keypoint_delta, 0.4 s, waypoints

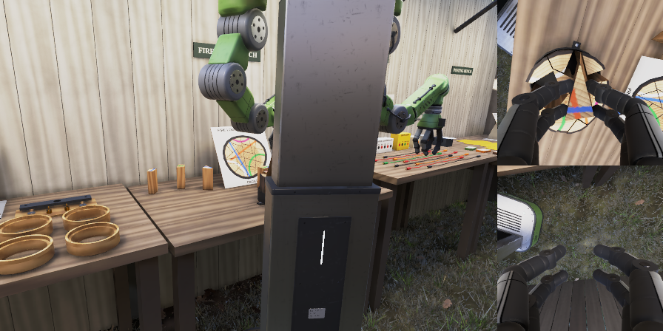R 720 235 1230, 0 100 0, 89 0 45, 33, tips 19 -25 147, 18 25 146, -18 25 147, -18 -25 146. L 133 262 1270, -19 98 11, -72 -21 66, 11, tips 19 13 146, 18 -14 145, -18 -23 146, -18 23 146. Base. Camera 484, 1 25 97, 100 -2 0

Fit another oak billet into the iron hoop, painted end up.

R500500500496500498504500502t500501500i500500500m500500500r500500500 L481500509527509484512501498t500487494i500518493m500520493r500479492 B500500500
